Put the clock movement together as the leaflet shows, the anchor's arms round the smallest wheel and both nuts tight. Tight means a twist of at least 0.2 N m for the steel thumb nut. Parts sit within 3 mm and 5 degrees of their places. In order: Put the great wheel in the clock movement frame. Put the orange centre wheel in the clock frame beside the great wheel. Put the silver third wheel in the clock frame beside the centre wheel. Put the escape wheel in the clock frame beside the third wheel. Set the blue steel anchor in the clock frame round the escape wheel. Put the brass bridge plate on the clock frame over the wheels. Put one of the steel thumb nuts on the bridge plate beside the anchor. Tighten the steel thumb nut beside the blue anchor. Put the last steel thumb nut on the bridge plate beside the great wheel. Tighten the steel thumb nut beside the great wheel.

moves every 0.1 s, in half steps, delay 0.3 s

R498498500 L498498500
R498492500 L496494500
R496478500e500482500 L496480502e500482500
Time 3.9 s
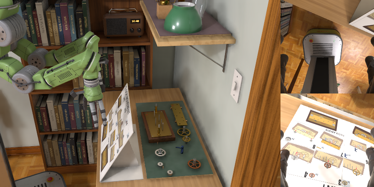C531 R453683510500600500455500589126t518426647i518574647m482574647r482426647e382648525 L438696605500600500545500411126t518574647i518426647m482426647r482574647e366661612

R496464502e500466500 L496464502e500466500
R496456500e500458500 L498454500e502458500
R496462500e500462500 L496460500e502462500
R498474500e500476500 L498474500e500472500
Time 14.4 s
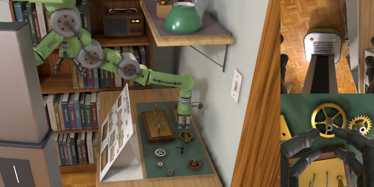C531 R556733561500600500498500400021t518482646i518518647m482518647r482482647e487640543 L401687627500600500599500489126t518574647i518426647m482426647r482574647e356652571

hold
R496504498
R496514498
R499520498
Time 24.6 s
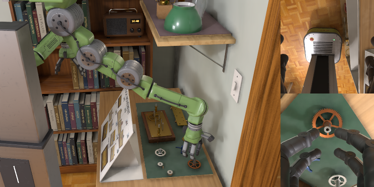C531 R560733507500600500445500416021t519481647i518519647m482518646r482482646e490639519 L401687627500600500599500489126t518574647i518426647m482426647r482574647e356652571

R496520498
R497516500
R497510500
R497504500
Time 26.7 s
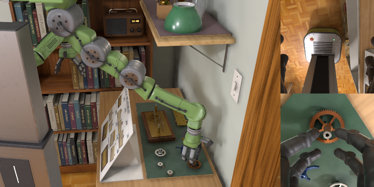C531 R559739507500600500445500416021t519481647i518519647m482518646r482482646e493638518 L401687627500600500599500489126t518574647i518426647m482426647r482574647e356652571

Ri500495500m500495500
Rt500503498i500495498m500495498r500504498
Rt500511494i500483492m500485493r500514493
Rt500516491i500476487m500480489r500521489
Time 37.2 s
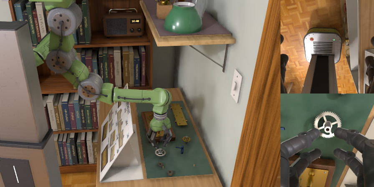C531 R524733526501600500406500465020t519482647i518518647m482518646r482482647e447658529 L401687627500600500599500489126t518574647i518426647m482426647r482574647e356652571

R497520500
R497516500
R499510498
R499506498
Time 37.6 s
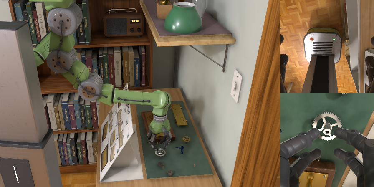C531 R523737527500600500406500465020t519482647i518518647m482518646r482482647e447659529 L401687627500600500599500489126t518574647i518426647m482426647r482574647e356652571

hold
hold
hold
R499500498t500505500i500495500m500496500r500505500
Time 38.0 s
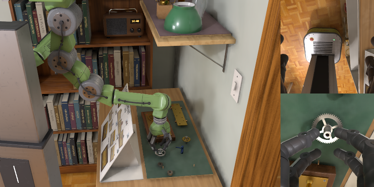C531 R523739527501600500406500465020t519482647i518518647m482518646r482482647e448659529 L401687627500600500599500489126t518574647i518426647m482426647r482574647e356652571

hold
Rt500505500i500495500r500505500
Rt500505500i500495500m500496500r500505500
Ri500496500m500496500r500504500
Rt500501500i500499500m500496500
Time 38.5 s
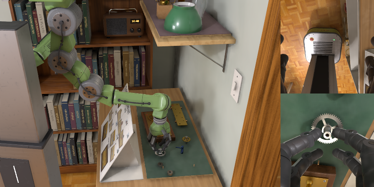C531 R524739527501600500406500465011t519486647i518514647m482515646r482486647e448659529 L401687627500600500599500489126t518574647i518426647m482426647r482574647e356652571

Rt500507497i500489496m500492497r500509496
Rt500513493i500480490m500484492r500518491
R497492500t500514493i500479490m500484492r500518491
R499478498t500513494i500481491m500488494r500512494
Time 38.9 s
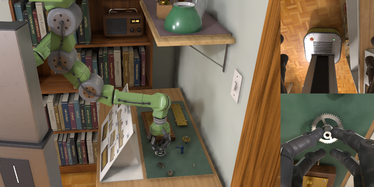C531 R524739527501600500406500465008t519488647i518513647m482510646r482491646e448659529 L401687627500600500599500489126t518574647i518426647m482426647r482574647e356652571

R499454498t500512495i500482492m500489495r500511495
R499428498r500510495
R496414508500494500500i500483492m500490495
R493414523501480502500i500483493m500490496
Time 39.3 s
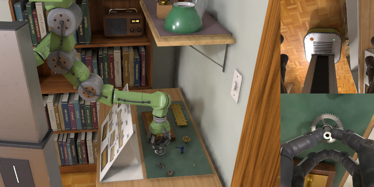C531 R524735527501600500406501465006t519490646i518511646m482507644r482496644e447658529 L401687627500600500599500489126t518574647i518426647m482426647r482574647e356652571

R491428540500468503500t500511496i500484493m500491496r500509496
R491448550500460503500
R490468556500456500500i500485493r500508496
R489482554501456502500t500509496i500486494m500493497r500507497
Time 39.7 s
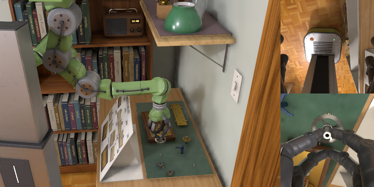C531 R522718531501600500411501454006t519490646i518511647m482507644r482495644e445655529 L401687627500600500599500489126t518574647i518426647m482426647r482574647e356652571

R489488554501456502500i500487495m500494498r500506498
R489492554500456500500t500507496i500489495m500495498r500505498
R488496553500456500500t500507497i500489496m500496498r500504498
R489496551503456500500i500490496m500496498r500503498
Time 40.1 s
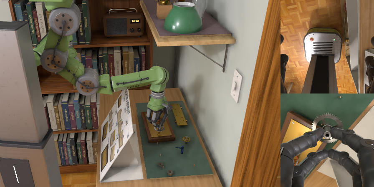C531 R521713543500600500431500428006t519489647i518512647m482507644r482495644e444653531 L401687627500600500599500489126t518574647i518426647m482426647r482574647e356652571

R490496553503456500500i500489496m500495498r500505498
R490498553500456500500t500508497i500488495m500494498
R492500552500456500500
R492500552503456500500
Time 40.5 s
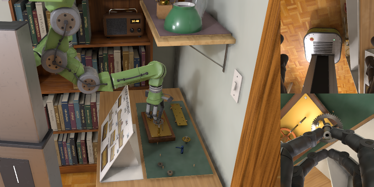C531 R519713555500600500458500409006t519489647i518512647m482507644r482495644e444652533 L401687627500600500599500489126t518574647i518426647m482426647r482574647e356652571

R492502552503456500500m500495498
R494504551502456499500i500489496m500496498r500505498
R493510543500464500500t500507497i500490496r500504498
R496516531500474500500m500497498
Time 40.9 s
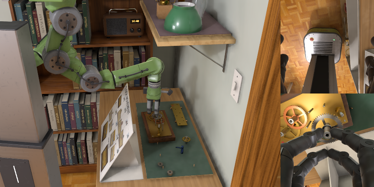C531 R517713567500600500490500401006t519489647i518512647m482507645r482495645e446651536 L401687627500600500599500489126t518574647i518426647m482426647r482574647e356652571

R497516515502484499500
R498512504
R497506500m500496498
Ri500489495m500495498r500504498
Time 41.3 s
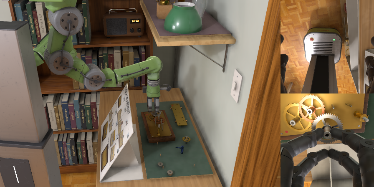C531 R517717574500600499511499401007t519489647i518512647m482508644r482495644e448652539 L401687627500600500599500489126t518574647i518426647m482426647r482574647e356652571

Rt500508497i500488495r500505498
hold
hold
R499502498
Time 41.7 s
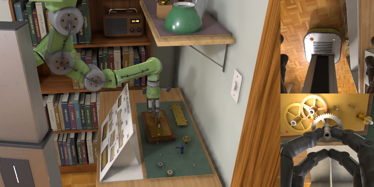C531 R517718574500600500511500401006t519489647i518512647m482508644r482495644e448652539 L401687627500600500599500489126t518574647i518426647m482426647r482574647e356652571

R498506497
R498510497
R498512497i500489496r500504498
R497520500
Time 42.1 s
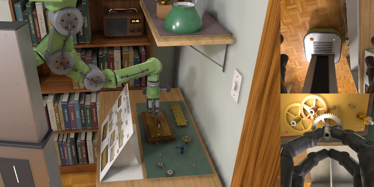C531 R517718574500600500511500401006t519489647i518511647m482508644r482495644e448652539 L401687627500600500599500489126t518574647i518426647m482426647r482574647e356652571

R497528500
R499534498
R499534498
R498532497t500506497i500490496m500496499r500503499
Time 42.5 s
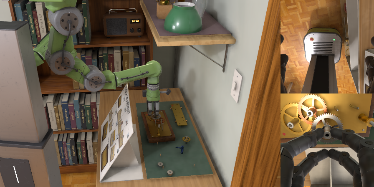C531 R516723574500600500511500401006t519489647i518512647m482508644r482495644e448653539 L401687627500600500599500489126t518574647i518426647m482426647r482574647e356652571

R499526498
R497516500
R497508500t500505498i500492497m500497499r500503499
Rt500502499i500497499m500499499r500501499
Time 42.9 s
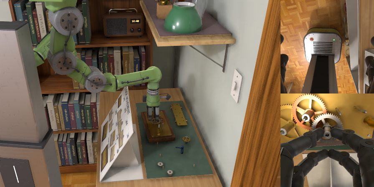C531 R517730574500600500511500401007t519489647i518512647m482508645r482495645e449655539 L401687627500600500599500489126t518574647i518426647m482426647r482574647e356652571

R498498497t500499500i500501500m500501500r500499500
Rt500499500m500502500
Rt500498500i500502500m500502500r500498500
Rt500498500i500503500m500503500r500497500
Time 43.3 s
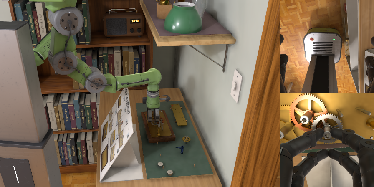C531 R517732574500600500511500401008t519488647i518513647m482508645r482494645e449655539 L401687627500600500599500489126t518574647i518426647m482426647r482574647e356652571

Rt500495500i500504500m500505501r500493501
Rt500496500m500505501r500493501
Rm500505501r500493501
hold
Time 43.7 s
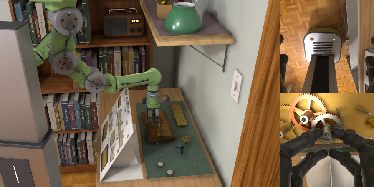C531 R517732574500600500511500401014t519485647i518515647m482511645r482491645e449655539 L401687627500600500599500489126t518574647i518426647m482426647r482574647e356652571

Rr500497501
hold
Rm500501501
hold
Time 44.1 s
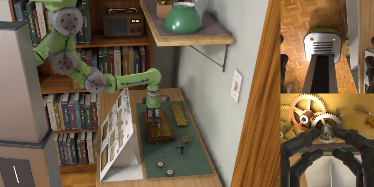C531 R517732574500600500511500401019t519483647i518517647m482517646r482483647e449655539 L401687627500600500599500489126t518574647i518426647m482426647r482574647e356652571

hold
R499486498
R499472498
R502452496
R507442492500502500500t500499500i500501499m500502500r500498500
R527444479500506500500
R548458460500510503500
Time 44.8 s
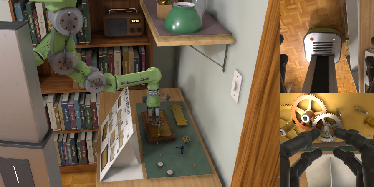C531 R517728574501600500511500401019t519483647i518517647m482517647r482483647e448654539 L401687627500600500599500489126t518574647i518426647m482426647r482574647e356652571

R571474445500512503500i500501500
R588490434500516500500
R594500429499518498500
R594504429499518498500
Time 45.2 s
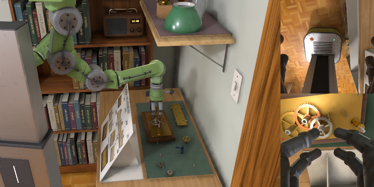C531 R524718568500600500506500400020t519482647i518518646m482519647r482482647e455651539 L401687627500600500599500489126t518574647i518426647m482426647r482574647e356652571

R587516433499516498500
R574530442499514498500
R549546459500510497500
R527554476
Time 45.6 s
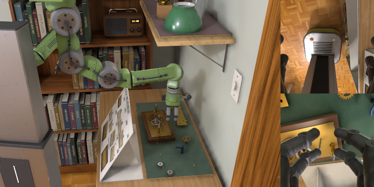C531 R545719554499600500493500400021t519482647i518518646m482519647r482482647e472646537 L401687627500600500599500489126t518574647i518426647m482426647r482574647e356652571

R508550491
R502534499
R497520500
R497508500
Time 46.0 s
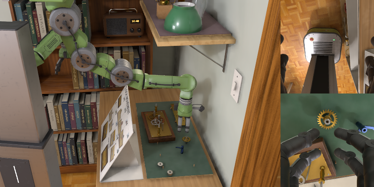C531 R555729546499600500488500401021t519482647i518518646m482519647r482482647e482644536 L401687627500600500599500489126t518574647i518426647m482426647r482574647e356652571

hold
R497500500
hold
hold
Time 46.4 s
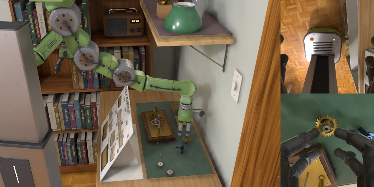C531 R555733546500600500488500401021t519482647i518518646m482519647r482482647e482645536 L401687627500600500599500489126t518574647i518426647m482426647r482574647e356652571

R497506500
R496512498
R496516498
R499516498
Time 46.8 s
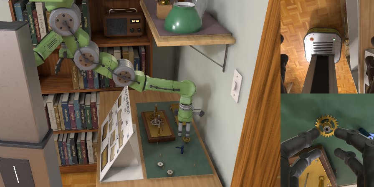C531 R555734546500600500488500401021t519482647i518518646m482519647r482482647e482645536 L401687627500600500599500489126t518574647i518426647m482426647r482574647e356652571

R496514498
R499508498
R497504500
hold
